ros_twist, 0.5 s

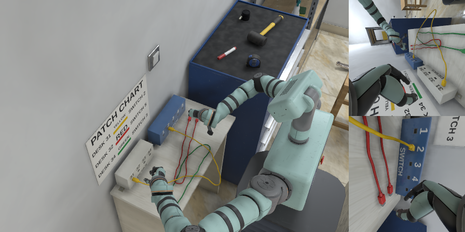R 524 -263 873, 16 -74 -65, 98 22 0, 16, tips 13 20 105, 13 59 105, 5 37 63. L 487 249 1032, 76 -3 -65, 2 100 -3, 16, tips 13 -20 104, 13 -59 105, 5 -37 62. Camera 8 892 2310, 32 -57 -76, -88 -48 -1

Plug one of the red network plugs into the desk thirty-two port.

right_twist: {linear: {x: -0.001, y: -0.001, z: -0.042}, angular: {x: 0.00, y: 0.00, z: 0.02}}
right_gripper: {position: 0.016}
right_thumb: {thumb_x: 0.000, thumb_y: 0.000, thumb_z: 0.000}
right_index: {index_x: 0.000, index_y: 0.000, index_z: 0.000}
right_middle: {middle_x: 0.000, middle_y: 0.000, middle_z: 0.000}
left_twist: {linear: {x: 0.000, y: 0.000, z: 0.000}, angular: {x: 0.00, y: 0.00, z: 0.00}}
left_gripper: {position: 0.015}
left_thumb: {thumb_x: 0.000, thumb_y: 0.000, thumb_z: 0.000}
left_index: {index_x: 0.000, index_y: 0.000, index_z: 0.000}
left_middle: {middle_x: 0.000, middle_y: 0.000, middle_z: 0.000}
